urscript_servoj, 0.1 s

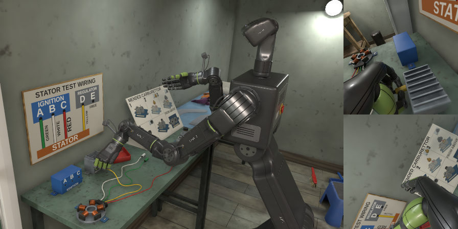R joints 41 16 -34 142 2 -100 139, 470 -59 1188, 68 73 -7, 66 -66 -36, 96, tips 15 -12 123, 21 106 124, 4 106 125, -13 107 122, -28 104 102. L joints 39 2 -17 59 -29 -92 113, 612 274 808, 33 4 -94, 10 -99 -1, 0, tips 17 -35 106, 19 -56 109, 6 -45 63, -10 -43 56, -22 -41 51. Torso joints 450. Base. Camera -194 1130 1511, 44 -83 -35, -87 -49 6
servoj([0.7100, 0.2758, -0.5987, 2.4779, 0.0292, -1.7406, 2.4179]) # right
rq_move(0) # right
set_thumb([0.015, -0.012, 0.123]) # right
set_index([0.021, 0.106, 0.124]) # right
set_middle([0.004, 0.106, 0.125]) # right
set_ring([-0.013, 0.107, 0.122]) # right
set_little([-0.028, 0.104, 0.102]) # right
servoj([0.6838, 0.0345, -0.2942, 1.0305, -0.5143, -1.6042, 1.9694]) # left
rq_move(255) # left
set_thumb([0.017, -0.035, 0.106]) # left
set_index([0.019, -0.056, 0.109]) # left
set_middle([0.006, -0.045, 0.063]) # left
set_ring([-0.010, -0.043, 0.056]) # left
set_little([-0.022, -0.041, 0.051]) # left
set_torso([0.450])
set_base([0.000, 0.000, 0.0000])

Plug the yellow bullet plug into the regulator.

servoj([0.7093, 0.2765, -0.5979, 2.4777, 0.0299, -1.7396, 2.4178]) # right
servoj([0.6822, 0.0334, -0.2950, 1.0348, -0.5157, -1.6080, 1.9697]) # left
set_thumb([0.018, -0.035, 0.106]) # left
set_index([0.019, -0.057, 0.109]) # left
set_ring([-0.010, -0.044, 0.056]) # left
set_little([-0.021, -0.041, 0.051]) # left
set_base([0.000, 0.000, 0.0005])
